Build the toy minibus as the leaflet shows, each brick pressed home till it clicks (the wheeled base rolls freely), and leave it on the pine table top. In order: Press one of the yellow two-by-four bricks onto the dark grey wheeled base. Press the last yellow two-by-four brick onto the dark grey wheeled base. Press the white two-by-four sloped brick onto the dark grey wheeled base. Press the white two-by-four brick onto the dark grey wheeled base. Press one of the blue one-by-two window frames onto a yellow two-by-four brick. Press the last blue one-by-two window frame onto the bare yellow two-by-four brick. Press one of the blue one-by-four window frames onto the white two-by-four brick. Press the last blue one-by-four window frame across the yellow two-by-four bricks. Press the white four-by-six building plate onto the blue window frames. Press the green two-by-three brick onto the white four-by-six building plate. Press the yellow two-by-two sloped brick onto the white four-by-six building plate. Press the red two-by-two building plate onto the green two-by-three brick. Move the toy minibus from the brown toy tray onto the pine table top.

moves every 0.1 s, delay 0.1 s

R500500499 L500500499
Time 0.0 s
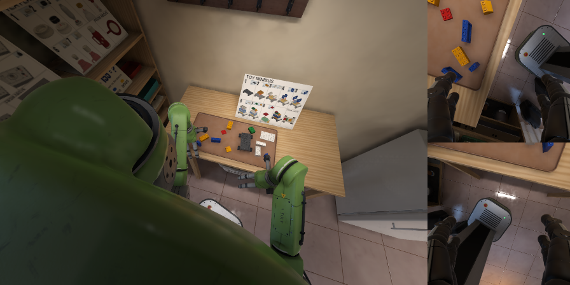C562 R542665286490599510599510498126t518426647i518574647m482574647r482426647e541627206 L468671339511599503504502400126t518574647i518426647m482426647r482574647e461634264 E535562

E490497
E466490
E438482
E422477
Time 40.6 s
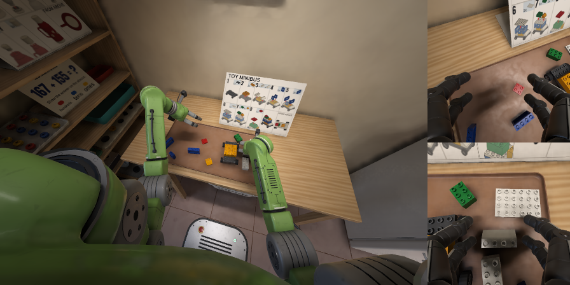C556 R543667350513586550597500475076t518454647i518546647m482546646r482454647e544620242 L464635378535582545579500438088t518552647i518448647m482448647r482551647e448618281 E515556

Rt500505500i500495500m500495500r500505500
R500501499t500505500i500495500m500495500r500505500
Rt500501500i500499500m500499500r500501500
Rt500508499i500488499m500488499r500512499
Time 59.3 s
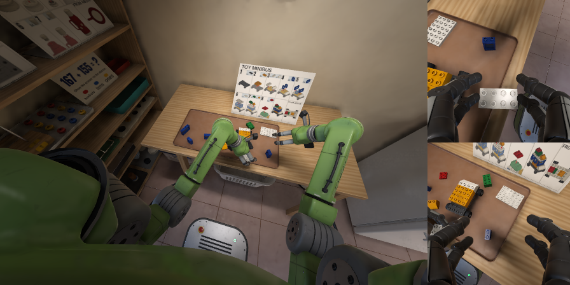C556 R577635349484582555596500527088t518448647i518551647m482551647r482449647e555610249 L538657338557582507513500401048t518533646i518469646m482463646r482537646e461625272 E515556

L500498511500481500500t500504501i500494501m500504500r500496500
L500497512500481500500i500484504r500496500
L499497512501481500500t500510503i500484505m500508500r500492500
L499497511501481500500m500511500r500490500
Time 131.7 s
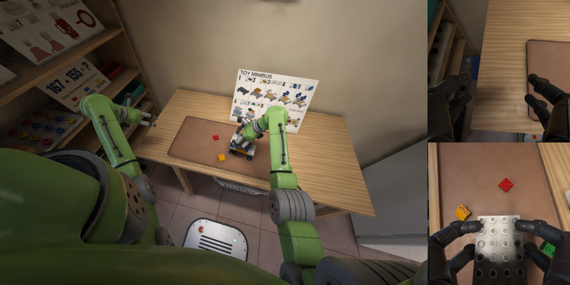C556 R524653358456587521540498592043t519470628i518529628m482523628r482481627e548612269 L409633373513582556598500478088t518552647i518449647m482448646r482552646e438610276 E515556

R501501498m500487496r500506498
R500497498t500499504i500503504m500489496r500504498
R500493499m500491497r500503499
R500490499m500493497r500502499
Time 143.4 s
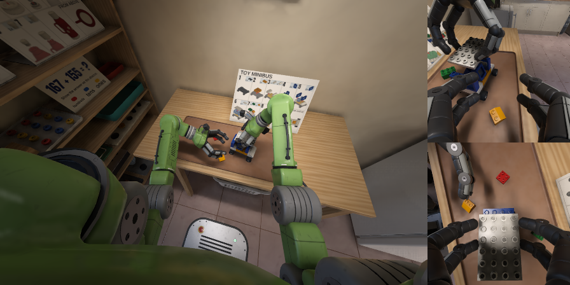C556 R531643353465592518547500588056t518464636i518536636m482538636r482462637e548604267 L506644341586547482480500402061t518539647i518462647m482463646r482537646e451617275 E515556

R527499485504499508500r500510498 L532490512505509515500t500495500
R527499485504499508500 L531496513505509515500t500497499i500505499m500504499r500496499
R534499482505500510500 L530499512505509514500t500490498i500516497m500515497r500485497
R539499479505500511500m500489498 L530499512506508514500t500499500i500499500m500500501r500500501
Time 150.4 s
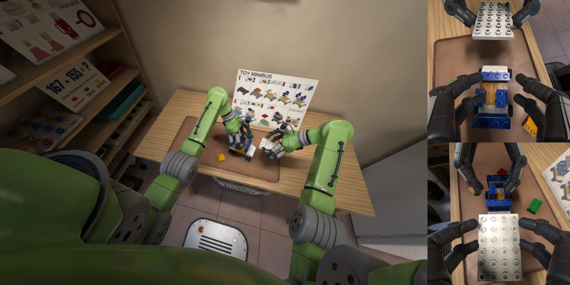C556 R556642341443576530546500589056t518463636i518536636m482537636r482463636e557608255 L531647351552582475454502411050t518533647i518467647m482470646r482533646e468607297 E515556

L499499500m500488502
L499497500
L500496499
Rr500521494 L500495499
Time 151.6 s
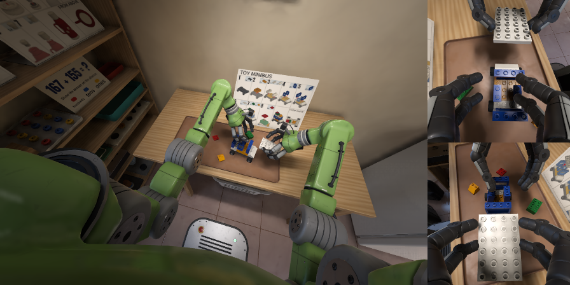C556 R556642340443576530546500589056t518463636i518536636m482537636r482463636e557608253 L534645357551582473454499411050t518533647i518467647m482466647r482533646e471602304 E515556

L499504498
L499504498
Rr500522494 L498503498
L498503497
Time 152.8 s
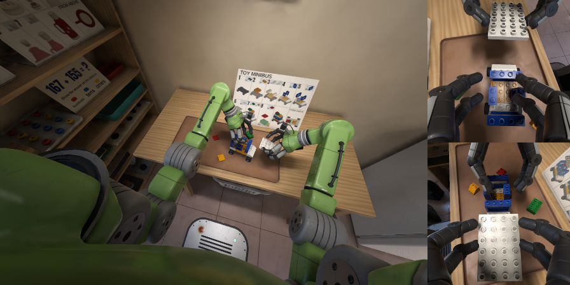C556 R556642340443576530546500589056t518463636i518536636m482537636r482463636e557608254 L533647355551582473454500411050t518533647i518467647m482467646r482532647e470604302 E515556

Rr500523493
Lr500506501
hold
L500501499
L500501500
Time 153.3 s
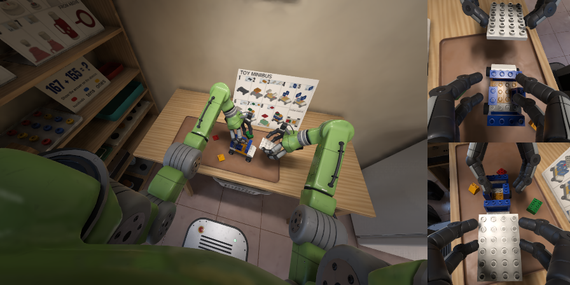C556 R556642340443576530546500589056t518463636i518536636m482537636r482463636e557608254 L533646355551582473454500411050t518533647i518467647m482467646r482532647e470604302 E515556

L500501500
L500500500r500506500
Rm500477493 L500499500
L500497499
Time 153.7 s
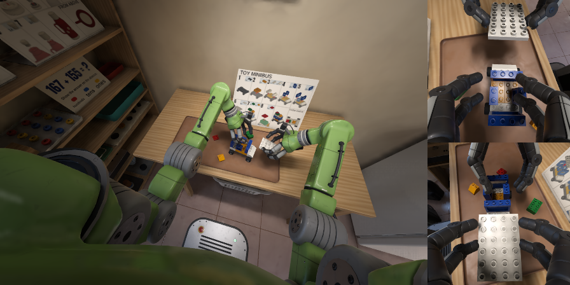C556 R556642340443576530546500589056t518463636i518536636m482537636r482463636e557608254 L533646356551582473454499411050t518533647i518467647m482467646r482534647e470604302 E515556

L499495499r500503500
L498494497r500501500
L498495497r500497500
Rr500524493 Lr500496500
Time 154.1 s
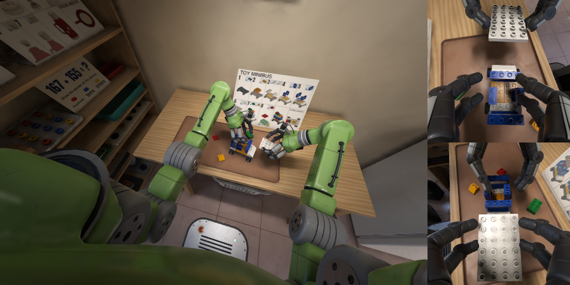C556 R556642340443576530546500589056t518463636i518536636m482537636r482463636e557608254 L533645355551582473454500411050t518533647i518467647m482467646r482538647e470604302 E515556

Lr500496500
hold
hold
L498500495
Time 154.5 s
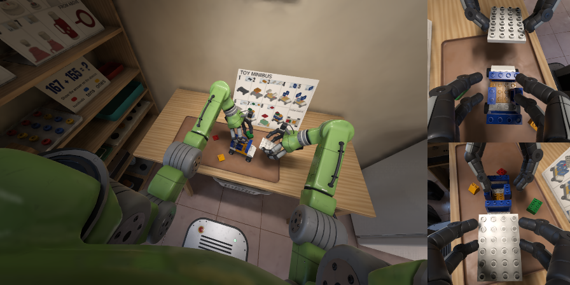C556 R556642340443576530546500589056t518463636i518536636m482537636r482463636e557608254 L533645355551582473454500411050t518533647i518467647m482467646r482534647e470603302 E515556

L498501492
L498502493
L499503496
L499503499
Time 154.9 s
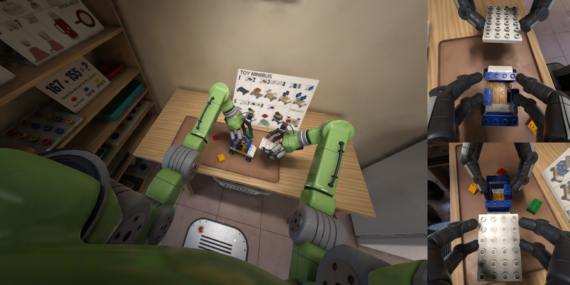C556 R556642340443576530546500589056t518463636i518536636m482537636r482463636e557608254 L532645353551582474454500411050t518533647i518467647m482467646r482533647e469604300 E515556

L499503500
Rm500476493 L500502500
L500502500
Rr500525493 L501502501
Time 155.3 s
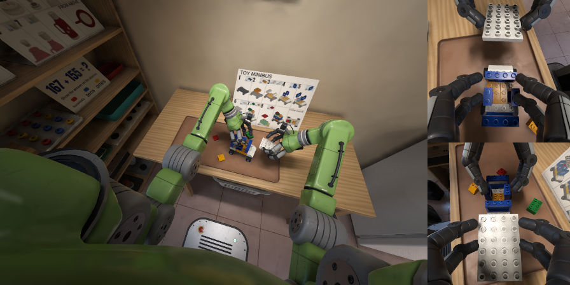C556 R556642340443576530546500589056t518463636i518536636m482537636r482463636e557608254 L533646353551582473454500411050t518533647i518467647m482467646r482534647e469605300 E515556

L501502502r500499500
hold
Rr500525492
hold
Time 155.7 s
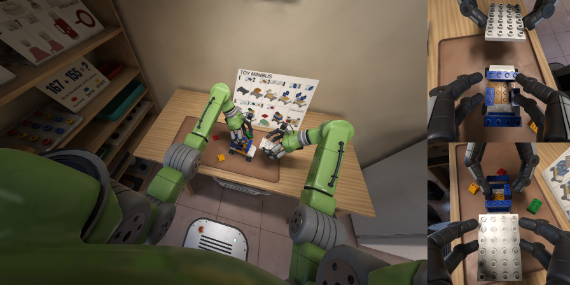C556 R556642340443576530546500589056t518463636i518536636m482537636r482463636e557608254 L533646354551582473454499411050t518533647i518467647m482467646r482533646e470604301 E515556

hold
L499500499
L499499499
L499497499
L499495499
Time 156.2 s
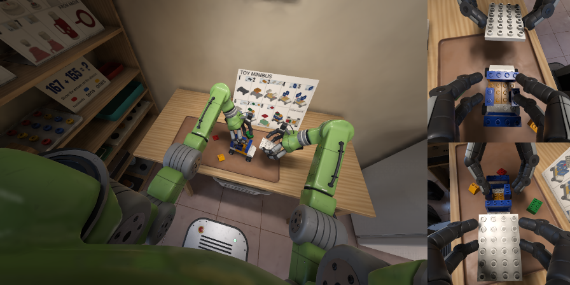C556 R556642340443576530546500589056t518463636i518536636m482537636r482463636e557608254 L533646354551582473454499411050t518533647i518467647m482467646r482533646e470604301 E515556

L499492499
L500490499
L500488499
Rm500475493 L499489499t500503500i500497500m500497500r500503500
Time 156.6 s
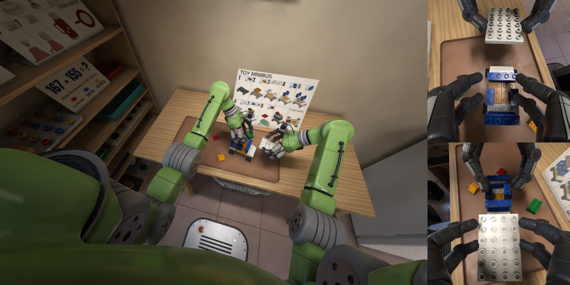C556 R556642340443576530546500589056t518463636i518536636m482537636r482463636e557608254 L533644354551582474454500411050t518533647i518467647m482467646r482533647e470603301 E515556

L494492498499499498500t500508500i500491500m500492500r500509500
R499499500 L488496495498497496500t500513500i500486500m500487500r500514500
R495499501500500499500 L480499491497494492500t500516500i500484500m500484500r500516500
R489499504499500498500 L473499489495492489500t500511500r500512500
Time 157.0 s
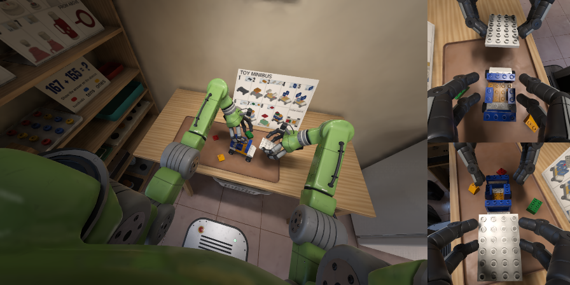C556 R556642340443576530546500589056t518463636i518536636m482537636r482463636e557608254 L531641353553580474456500410066t518541647i518459647m482460647r482540647e467602299 E515556

R481499508499500497500m500475492 L468499487494492487500
R475500512498500496500 L467499487495492487500
R469501515498500495500r500526492 L467501487495491487500
R466503516497500494500 L467501486495491486500
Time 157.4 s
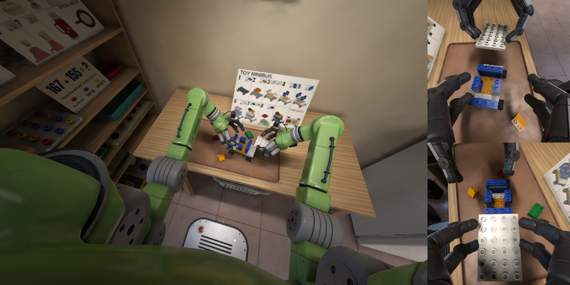C556 R549642344446579528546500589056t518463636i518536636m482537636r482463636e555607256 L520640349569568476467500406087t518552647i518449647m482449647r482552647e458608290 E515556

R465505517497500494500 L467502486496491486500
R465507517497500494500 L468504486497492486500
R468508515498500495500 L471511487497493487500
R472509513499500495500r500526491 L475518488497494489500
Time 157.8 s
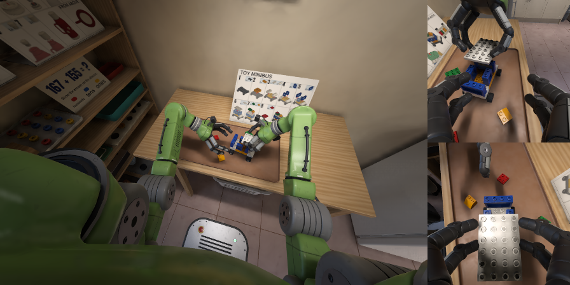C556 R535644351452585524546501589056t518464636i518536636m482537636r482463636e551607262 L507640344583553483480501402088t518552647i518448647m482448647r482552647e451612277 E515556

R479509510499500496500 L483518491498495492500
R486508506 L490515494499497495500
R494506502500501499500 L496508497
R499504500m500474492 L499503498
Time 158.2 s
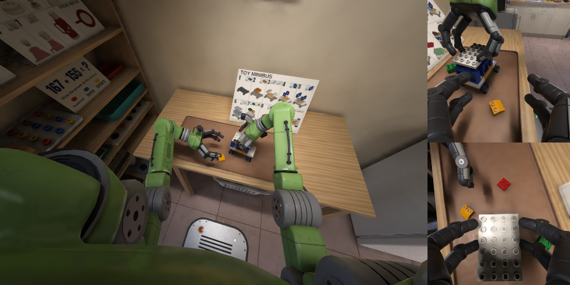C556 R526648356457588521545501589056t518464636i518536636m482537636r482463636e548607266 L499647341590541489487500401088t518552647i518448647m482448647r482552647e449616271 E515556

L500500499500500500500
hold
L500499499
hold
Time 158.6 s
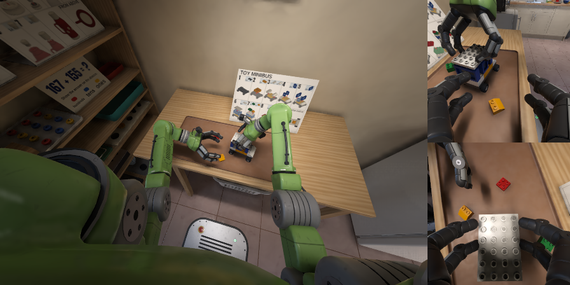C556 R526649356457588522546500589056t518464636i518536636m482537636r482463636e547608266 L499648341591541489488500401088t518552647i518448647m482448647r482552647e448616271 E515556

hold
hold
Rm500474491
L501499499
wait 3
R500500499500499500500
hold
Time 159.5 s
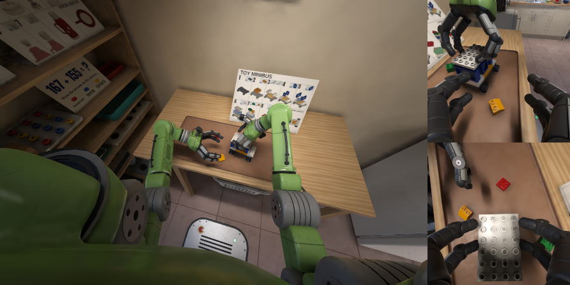C556 R526649356457588522546500589056t518464636i518536636m482537636r482463636e547608266 L499648341591541489488500401088t518552647i518448647m482448647r482552647e448616271 E515556

R500501499
R500502499
hold
R500501499
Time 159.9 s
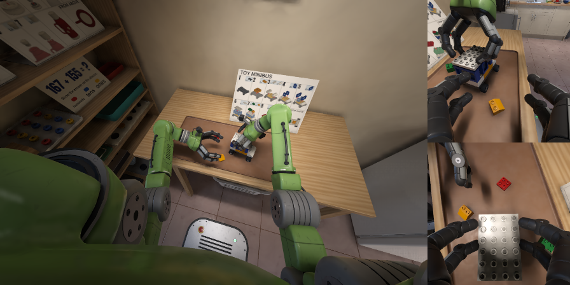C556 R526650356457588522545500589056t518464636i518536636m482537636r482463636e547608266 L499648341591541489488500401088t518552647i518448647m482448647r482552647e448616271 E515556

R500502499
Rm500473491
hold
hold
Rt500497506i500506508m500476502r500524502
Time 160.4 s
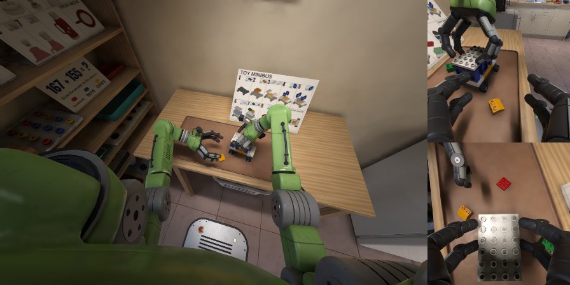C556 R526650356457588522545500589056t518463636i518536636m482537636r482463636e547608267 L499648341591541489488500401088t518552647i518448647m482448647r482552647e448616271 E515556

Rt500494508m500477505r500524505
Rt500495507i500505507m500478506r500523506
R500505498m500479503r500522502
Ri500500501m500480501r500520500
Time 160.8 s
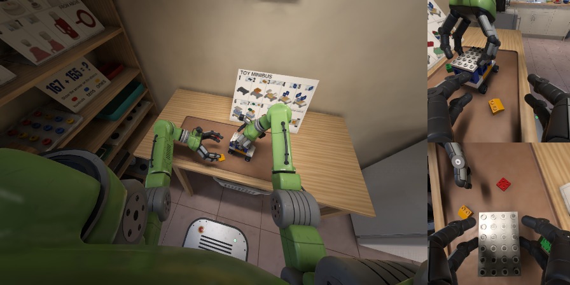C556 R526650356457588522545500589068t518458644i518542644m482536644r482464644e548608267 L499648341591541489488500401088t518552647i518448647m482448647r482552647e448616271 E515556

Rm500481499r500520499
Rm500482498r500518498
Rm500484497r500517497
Rm500485497r500516497
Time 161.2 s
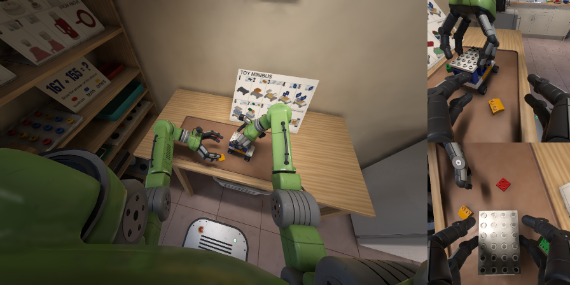C556 R526650356457588522546500589069t518458645i518543645m482537648r482463647e548608267 L499648341591541489488500401088t518552647i518448647m482448647r482552647e448616271 E515556

R501505498m500486496r500515496
R501504498m500487496r500514496
R501502498m500488496r500513496
R501501498m500489497r500512497
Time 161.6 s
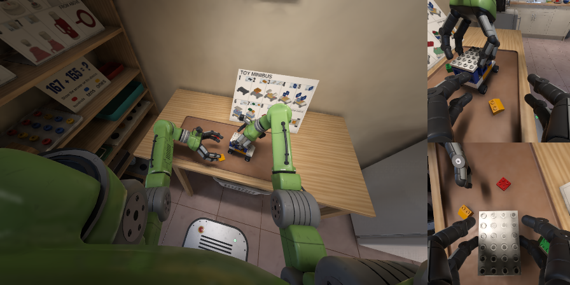C556 R526650356457588522545500589069t518458645i518543645m482537646r482463646e548608267 L499648341591541489488500401088t518552647i518448647m482448647r482552647e448616271 E515556

R501500498m500490497r500510497
Rm500491498r500509498
Rm500492498r500508498
Rm500493499r500507499
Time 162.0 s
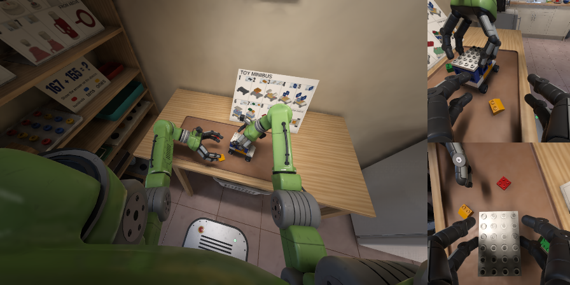C556 R526650356457588522545500589069t518458645i518543645m482538644r482463644e548608266 L499648341591541489488500401088t518552647i518448647m482448647r482552647e448616271 E515556

Rm500494499r500506499
Rm500495499r500505499
Rr500504499
Rm500496499r500503499
Rm500497500r500502500
Rm500498500r500502500
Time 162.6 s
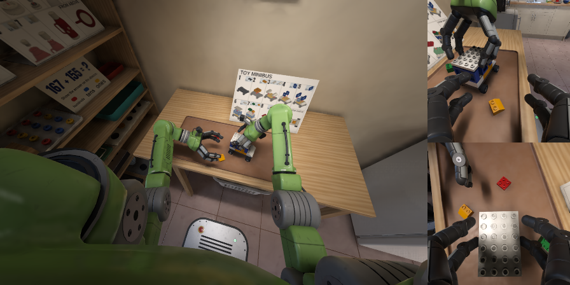C556 R526650356457588522545500589069t518458645i518543645m482538644r482462644e548608266 L499648341591541489488500401088t518552647i518448647m482448647r482552647e448616271 E515556

Rr500501500
Rm500499500r500500501
Rr500499501
Rm500500501
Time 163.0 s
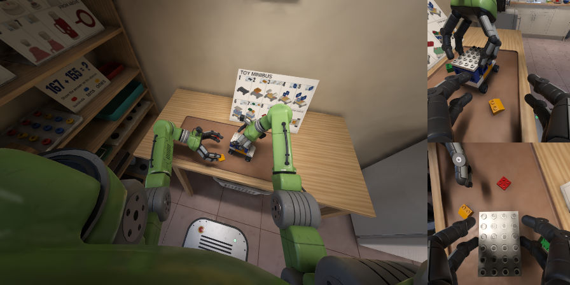C556 R526650356457588522545500589069t518458645i518543645m482539644r482461644e548608266 L499648341591541489488500401088t518552647i518448647m482448647r482552647e448616271 E515556

Rm500501500r500498500
Rm500501500r500497500
Rm500502500
Rm500502500
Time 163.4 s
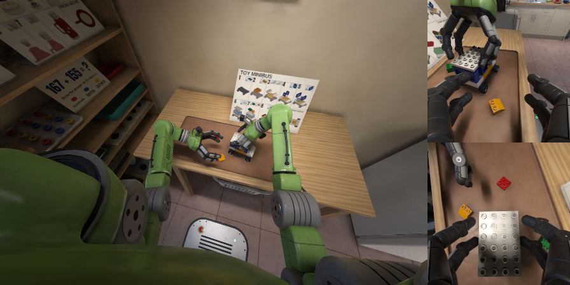C556 R526650356457588522545500589069t518458645i518543645m482540644r482460645e548608266 L499648341591541489488500401088t518552647i518448647m482448647r482552647e448616271 E515556

Rm500502500
hold
R501497499
R501495499
R500491499
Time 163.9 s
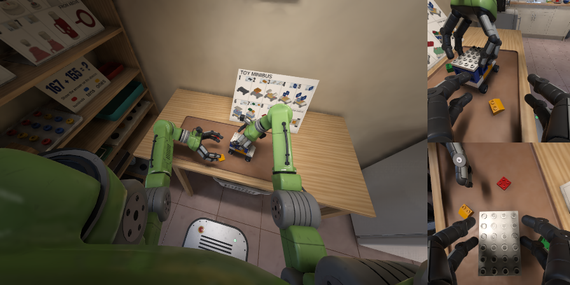C556 R526649356457588522545500589069t518458645i518543645m482542644r482458645e548608266 L499648341591541489488500401088t518552647i518448647m482448647r482552647e448616271 E515556

R500489499
R500490499t500504494i500494492m500495492r500505492
R499494499t500509489i500489486m500489486r500510486
R499498499t500512488i500489488m500489488r500511488
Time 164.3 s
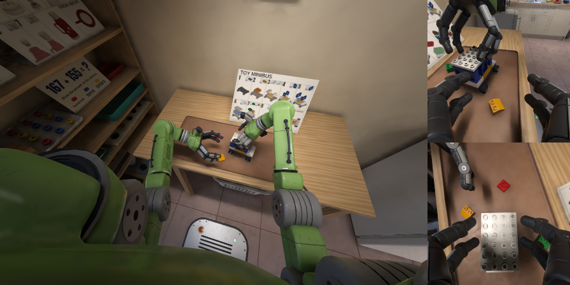C556 R526646356457588522546500589061t518461641i518538641m482538640r482462641e548606266 L499648341591541489488500401088t518552647i518448647m482448647r482552647e448616271 E515556

R499500500t501509492i500490493m500490494r500510493
Ri500490498m500490498r500510498
R499500500t500502498i500490499m500488499r500510499
Rt500504499m500494499
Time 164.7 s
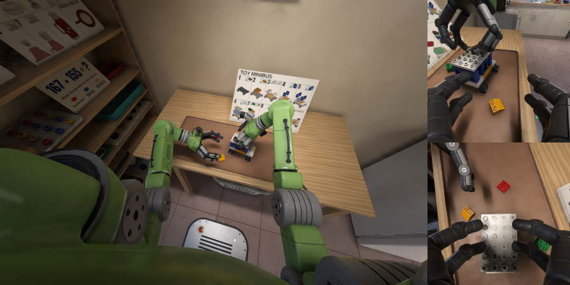C556 R526646356457588522545500589037t519472631i518525631m482524631r482475631e547606267 L499648341591541489488500401088t518552647i518448647m482448647r482552647e448616271 E515556

R499500499t500505500i500495500m500495500r500505500
R499500499t500506500i500495500m500496500r500505500
Rt500505500
R499499500t500504500
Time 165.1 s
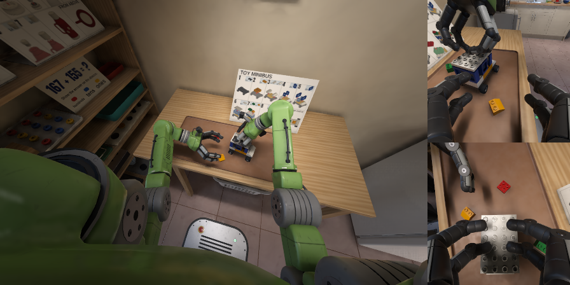C556 R525646356457588522545500589024t519477631i518518631m482517631r482482631e547606267 L499648341591541489488500401088t518552647i518448647m482448647r482552647e448616271 E515556

R499500500t500504500
Rt500505500
R499500499t500502499i500495498m500495498r500505498
Rt500501500i500499500m500499500r500501500
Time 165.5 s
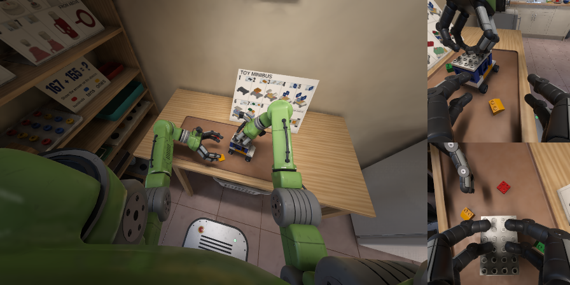C556 R525646356457588522545500589017t519483631i518516631m482516630r482484631e547606267 L499648341591541489488500401088t518552647i518448647m482448647r482552647e448616271 E515556

R499500499t500501500i500501500m500501500r500499500
hold
R499501500
R500502499
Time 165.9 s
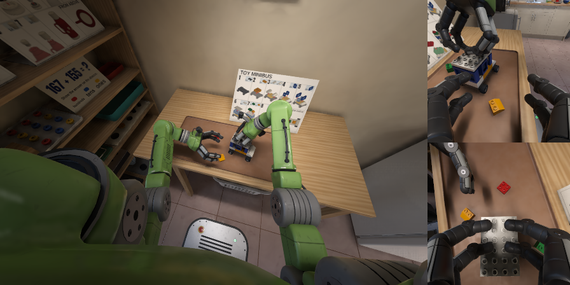C556 R525647356457588522545500589016t519484630i518516630m482516630r482484630e547606267 L499648341591541489488500401088t518552647i518448647m482448647r482552647e448616271 E515556

R500503499
R500503499
R500504499
R500505498
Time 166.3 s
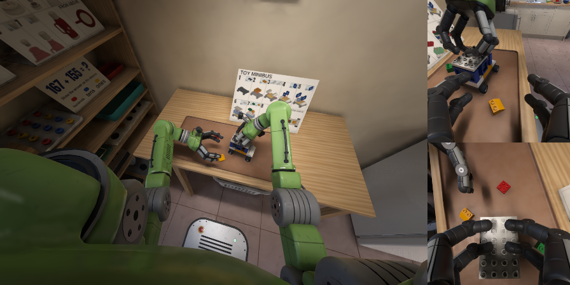C556 R525648357457588522545500589016t519484630i518516630m482516630r482484630e547607267 L499648341591541489488500401088t518552647i518448647m482448647r482552647e448616271 E515556

R500506498
R500509498m500500501r500500501
R499513497
R499516497r500500502
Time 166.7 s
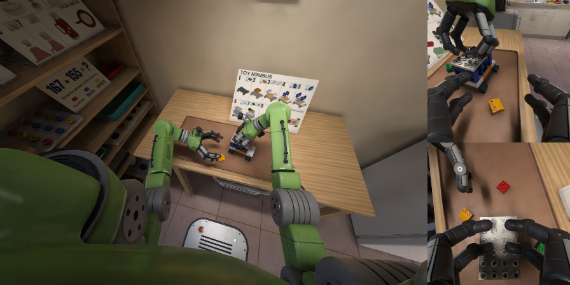C556 R525648357458588522546499589016t519484630i518516630m482516629r482484629e547607268 L499648341591541489488500401088t518552647i518448647m482448647r482552647e449616271 E515556

R499519497m500499502
R500521496m500499503r500499503 L501500500
R500523496m500499504r500498504
R499522496r500498505
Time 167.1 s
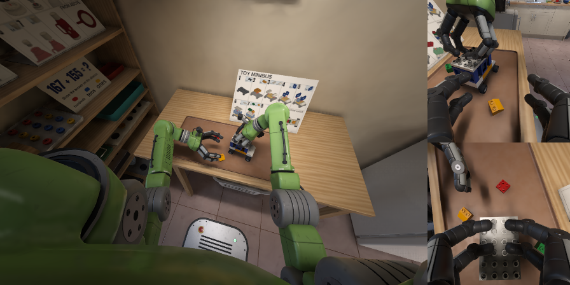C556 R525650358458588523546498589016t519484630i518516630m482517628r482485628e547608268 L499648341591541489488500401088t518552647i518448647m482448647r482552647e449616272 E515556

R499521496m500499505r500498506
Rr500497506
Rm500499505r500497506
Rm500499505r500496507
R499519497m500499506
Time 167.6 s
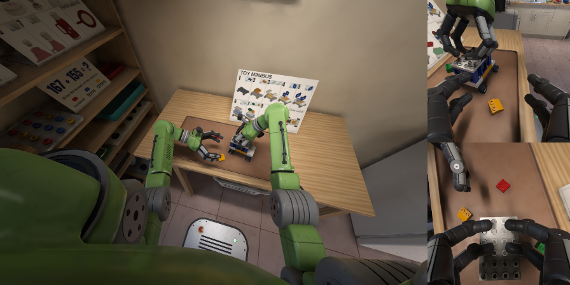C556 R525649358459588523546498589016t519484630i518516630m482517629r482485628e547608268 L499648341591541489488500401088t518552647i518448647m482448647r482552647e449616272 E515556

R499516497r500496507
R499512497m500499506r500495507
R500508498r500495507
R500505498
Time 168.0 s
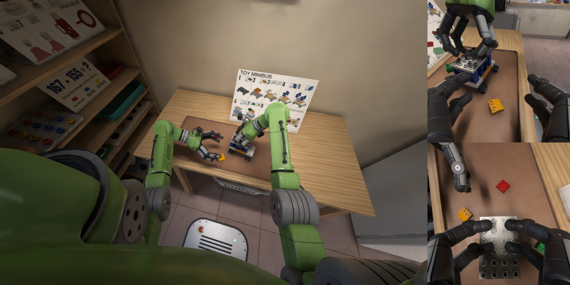C556 R525649357459588523546499589016t519484630i518516630m482516631r482485630e547607268 L499648341591541489488500401088t518552647i518448647m482448647r482552647e449616272 E515556

R500502498r500495505
R499500498m500501502
R499499498
R499497498m500502500r500496501
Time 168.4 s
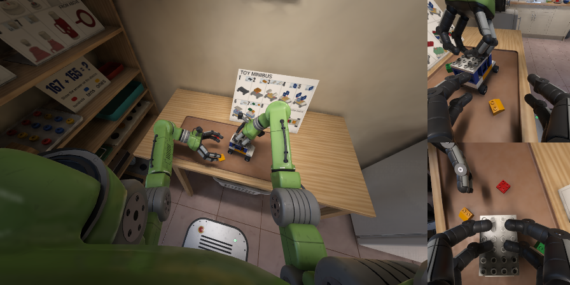C556 R525648357458588522545500589016t519484630i518516630m482515634r482483634e547607267 L499648341591541489488500401088t518552647i518448647m482448647r482552647e448616271 E515556

R500493498m500502499r500497500
R500488499m500501497r500500497
R500485499m500500497r500503496
R500487499
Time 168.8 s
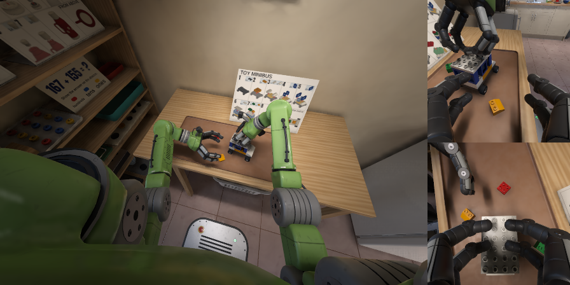C556 R524645356457588522545500589016t519484630i518516630m482516633r482481634e547606267 L499647341591541489488500401088t518552647i518448647m482448647r482552647e448616271 E515556

Rr500502498 L500500499
hold
hold
R506499498500503501500 L506493503500498502500t500496500i500502500m500503500r500498500
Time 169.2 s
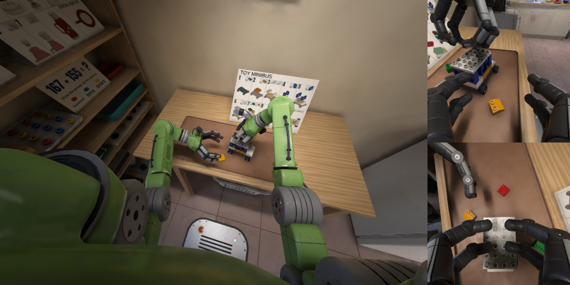C556 R524642356457588522545500589016t519484630i518516630m482516631r482483631e547604268 L499648341591541489488500401088t518552647i518448647m482448647r482552647e448616271 E515556

R514497497501506501500 L513486508500496505500t500490500i500508500m500509500r500492500
R525496495501511501500 L524478516501493508500t500487500i500511500m500512500r500488500
R534495494501515501500 L533474522501490511500t500491500i500511500m500505500r500489500
R539494493501517502500 L538475526501489512500i500505500m500505500r500495500
